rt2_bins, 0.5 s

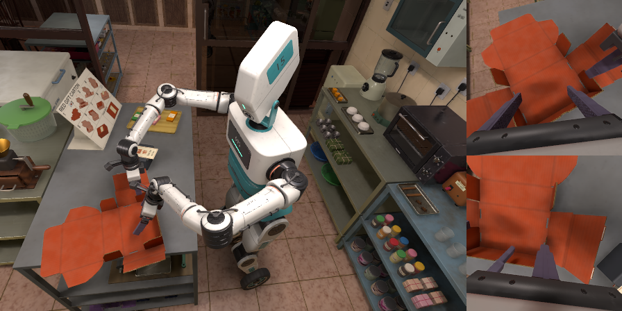R 545 -135 81, 1 7 -100, -2 -100 -7, 0. L 557 8 90, 39 -17 -91, -37 -93 2, 119. Base. Camera 502 643 1073, -33 -62 -71, -92 38 9

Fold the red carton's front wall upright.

0 128 128 128 128 128 128 254 83 127 136 142 157 190 17 128 128 128
